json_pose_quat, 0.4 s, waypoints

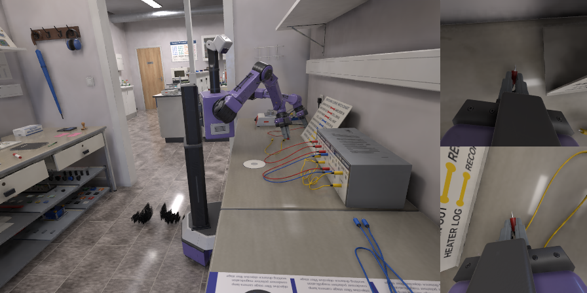R 477 -87 44, 10 -41 -91, -97 -23 0, 11. L 711 119 46, 37 -21 -91, -49 -87 0, 11. Base. Camera -121 -1499 486, 11 94 -31, 99 -14 -6
{"right": {"position": [0.477, -0.087, 0.044], "rotation": [0.135, 0.767, -0.604, 0.170], "gripper": 0.011}, "left": {"position": [0.711, 0.119, 0.046], "rotation": [0.055, 0.944, -0.250, 0.210], "gripper": 0.011}, "base": [0.000, 0.000, 0.000]}

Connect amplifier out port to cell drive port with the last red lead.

{"right": {"position": [0.460, -0.103, 0.117], "rotation": [0.091, 0.886, -0.411, 0.197], "gripper": 0.000}, "left": {"position": [0.637, 0.122, 0.127], "rotation": [0.039, 0.959, -0.185, 0.209], "gripper": 0.000}}
